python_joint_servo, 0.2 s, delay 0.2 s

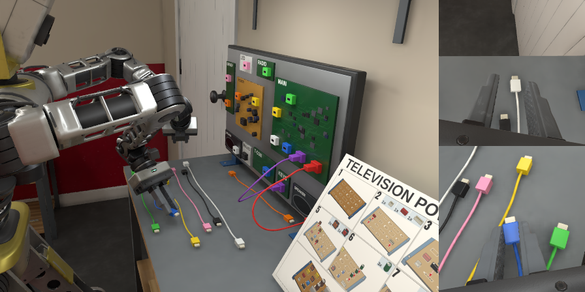R joints 100 -13 -124 97 -95 97 -13, 369 -35 42, 37 -60 -71, -85 -53 1, 17. L joints 103 33 -119 100 -111 102 -39, 481 286 117, 17 69 -71, 97 -25 0, 30. Torso joints 389. Base. Camera 192 -853 524, 33 88 -35, 94 -35 1
right.servo_j([1.744, -0.228, -2.165, 1.699, -1.655, 1.687, -0.235])
right.gripper.move(0.017)
left.servo_j([1.800, 0.582, -2.070, 1.747, -1.940, 1.787, -0.685])
left.gripper.move(0.030)
torso.move(0.389)
base.move(0.000, 0.000, 0.000)

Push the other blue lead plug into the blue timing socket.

right.servo_j([1.796, -0.210, -2.182, 1.884, -1.833, 1.621, -0.327])
right.gripper.move(0.000)
left.servo_j([1.728, 0.658, -2.121, 2.026, -1.993, 1.825, -0.431])
